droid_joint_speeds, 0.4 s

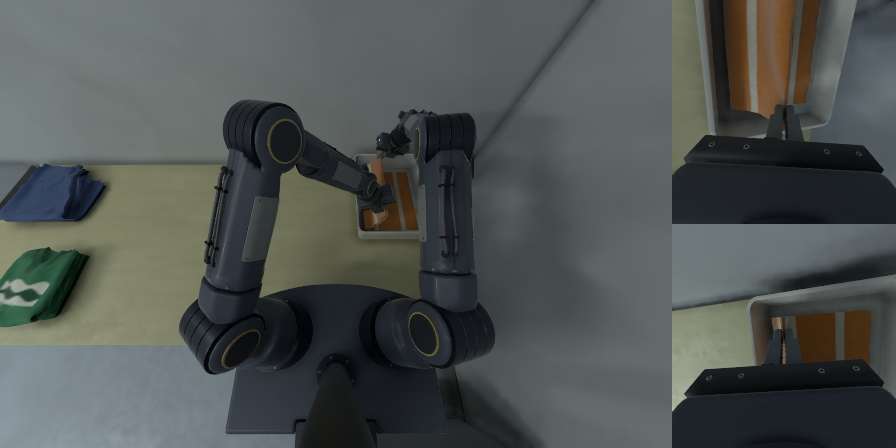R joints -10 66 -31 59 37 43 -24, 703 -181 147, 34 26 -90, 0 -96 -28, 4. L joints -34 61 1 95 -3 10 39, 460 -171 147, 21 -47 -86, 1 -88 48, 4. Torso joints 577. Base. Head 0 62. Camera 39 -1 812, 47 0 -88, 0 -100 0

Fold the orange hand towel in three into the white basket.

[0.07, 0.06, -0.01, -0.01, -0.03, -0.08, -0.06, 0.96, -0.15, 0.19, -0.09, -0.18, 0.03, 0.03, 0.07, 0.97, 0.000, 0.000, 0.000, 0.000, 0.00, 0.00]
